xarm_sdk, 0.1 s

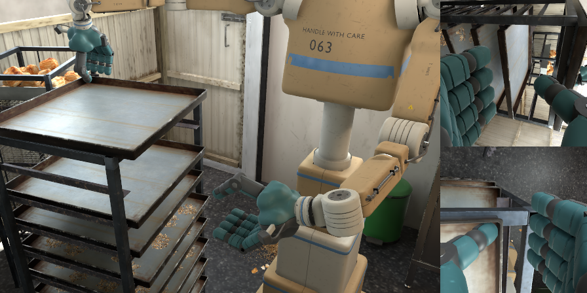R 263 -850 1196, -22 -19 -96, -93 -24 26, 42, tips 0 -35 180, 43 32 184, 14 32 184, -14 32 184, -43 32 184. L 577 -80 1063, 3 -95 -31, 2 -31 95, 54, tips 0 41 180, 43 -38 183, 14 -38 183, -14 -38 183, -43 -38 183. Camera 1223 301 1594, -76 -47 -44, -53 85 0
right.set_servo_cartesian([263.4, -850.5, 1196.2, 164.8, -7.2, -73.4])
right.set_gripper_position(227)
right.move_thumb(0.0, -35.4, 180.2)
right.move_index(42.7, 32.1, 183.6)
right.move_middle(14.2, 32.1, 183.6)
right.move_ring(-14.2, 32.1, 183.6)
right.move_little(-42.7, 32.1, 183.6)
left.set_servo_cartesian([577.5, -80.2, 1062.5, 108.1, 0.3, 2.2])
left.set_gripper_position(292)
left.move_thumb(0.0, 41.1, 180.1)
left.move_index(42.7, -38.3, 183.4)
left.move_middle(14.2, -38.3, 183.4)
left.move_ring(-14.2, -38.3, 183.4)
left.move_little(-42.7, -38.3, 183.4)

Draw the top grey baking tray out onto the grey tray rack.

right.set_servo_cartesian([260.5, -855.6, 1196.9, 164.8, -7.3, -73.3])
right.set_gripper_position(229)
right.move_thumb(0.0, -35.3, 179.9)
right.move_index(42.7, 32.2, 183.5)
right.move_middle(14.2, 32.2, 183.5)
right.move_ring(-14.2, 32.2, 183.5)
right.move_little(-42.7, 32.2, 183.5)
left.set_servo_cartesian([577.4, -80.4, 1062.5, 108.1, 0.3, 2.2])
left.set_gripper_position(291)
left.move_thumb(0.0, 41.6, 179.9)
left.move_index(42.7, -38.0, 183.3)
left.move_middle(14.2, -38.0, 183.3)
left.move_ring(-14.2, -38.0, 183.3)
left.move_little(-42.7, -38.0, 183.3)
